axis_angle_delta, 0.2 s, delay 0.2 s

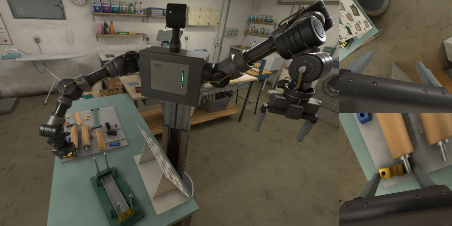R 439 -550 847, -24 -19 -95, -61 79 0, 83. L 427 486 1357, 0 0 -100, 0 100 0, 110. Base. Camera 946 292 1668, -81 -28 -52, -35 94 5

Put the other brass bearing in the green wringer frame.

right position: -0.1 0.0 0.0; gripper: 5.8
left position: 0.0 0.0 0.0
base: 0.0 0.0 0.0
